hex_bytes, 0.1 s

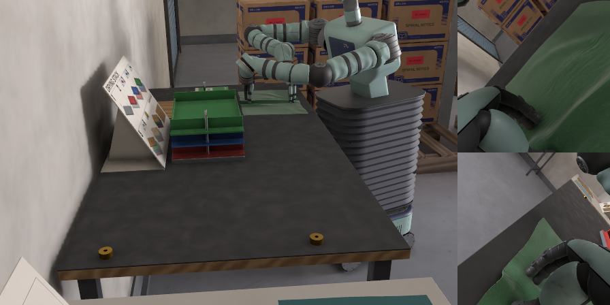R 242 611 1992, 0 100 -1, 6 -1 -100, 32, tips 13 17 105, 18 62 105, 3 62 106. L 65 611 1988, -1 100 1, 6 1 -100, 37, tips 13 -15 104, 18 -63 105, 3 -65 105. Base. Camera 1444, -1 39 92, 100 3 0

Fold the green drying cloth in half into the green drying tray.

7FB8027FE8008008009BB7FF815804800800800800800800800800800800800800F188077A27DD7FA83B7E98018217F7800800800
